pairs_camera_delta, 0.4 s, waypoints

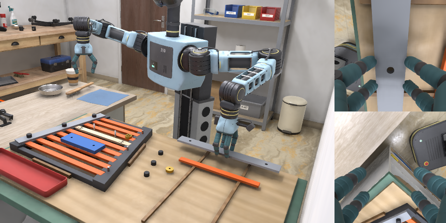R -406 -204 1485, -4 93 38, 97 -6 25, 60, tips 19 -38 131, 19 38 131, -19 37 131, -19 -38 131. L 207 139 1085, -4 93 38, -51 31 -81, 34, tips 18 25 130, 19 -25 131, -19 -25 130, -19 25 130. Base. Camera 587, 4 -92 -38

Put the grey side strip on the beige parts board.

R: position x=+0 y=+0 z=+0 thumb thumb_x=+0 thumb_y=+0 thumb_z=+0 index index_x=+0 index_y=+0 index_z=+1 middle middle_x=+0 middle_y=+0 middle_z=+0 ring ring_x=+0 ring_y=+0 ring_z=+0 | L: position x=+0 y=+10 z=+4 rotation rx=+0.0 ry=+0.4 rz=+0.0 grip=-15 thumb thumb_x=+0 thumb_y=-14 thumb_z=-4 index index_x=+0 index_y=+24 index_z=-9 middle middle_x=+0 middle_y=+23 middle_z=-8 ring ring_x=+0 ring_y=-23 ring_z=-8 | base forward=+0 left=+0 turn_left=+0.0
